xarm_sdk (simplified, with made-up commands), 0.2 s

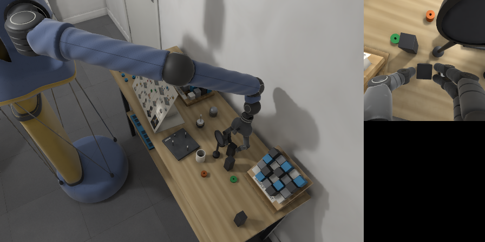R 796 -663 91, -26 -8 -96, -33 95 1, 42, tips 0 -32 176, 15 32 177, -15 32 178. Base. Camera 246 -1256 1296, 24 56 -79, 92 -40 0
arm.set_servo_cartesian([795.9, -662.8, 91.5, 179.7, -15.8, -160.8])
arm.set_gripper_position(232)
arm.move_thumb(0.0, -32.4, 175.9)
arm.move_index(15.2, 31.6, 177.4)
arm.move_middle(-15.2, 31.7, 177.8)
base.move(0.0, 0.0, 0.0)

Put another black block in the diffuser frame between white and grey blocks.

arm.set_servo_cartesian([795.6, -663.1, 90.5, 179.7, -15.7, -160.8])
arm.set_gripper_position(258)
arm.move_thumb(0.0, -35.4, 176.9)
arm.move_index(15.2, 33.5, 178.5)
arm.move_middle(-15.2, 33.8, 177.9)
